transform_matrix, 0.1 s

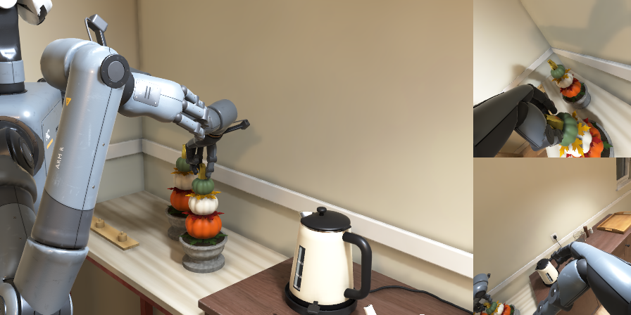R 360 -201 622, 12 84 -53, 97 -20 -10, 96, tips 17 -13 122, 29 106 123, 6 107 125, -18 107 121. L 462 435 302, -1 0 -100, 52 -85 -1, 30, tips 17 -24 123, 26 -70 124, 6 -71 125, -13 -40 66. Base. Camera 355 -1151 833, 12 95 -29, 99 -13 1
right matrix: 0.190 0.975 0.117 0.360 0.509 -0.200 0.838 -0.201 0.840 -0.099 -0.534 0.622; gripper: 0.096; thumb: 0.017 -0.013 0.122; index: 0.029 0.106 0.123; middle: 0.006 0.107 0.125; ring: -0.018 0.107 0.121
left matrix: 0.853 0.522 -0.013 0.462 0.522 -0.853 0.005 0.435 -0.009 -0.011 -1.000 0.302; gripper: 0.030; thumb: 0.017 -0.024 0.123; index: 0.026 -0.070 0.124; middle: 0.006 -0.071 0.125; ring: -0.013 -0.040 0.066
base: 0.000 0.000 0.000

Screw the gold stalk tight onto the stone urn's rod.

right matrix: 0.190 0.975 0.117 0.360 0.508 -0.199 0.838 -0.201 0.840 -0.100 -0.533 0.622
left matrix: 0.857 0.515 -0.013 0.462 0.515 -0.857 0.005 0.433 -0.009 -0.011 -1.000 0.302; gripper: 0.026; thumb: 0.017 -0.027 0.123; index: 0.026 -0.067 0.124; middle: 0.006 -0.067 0.125
base: 0.000 0.000 0.001
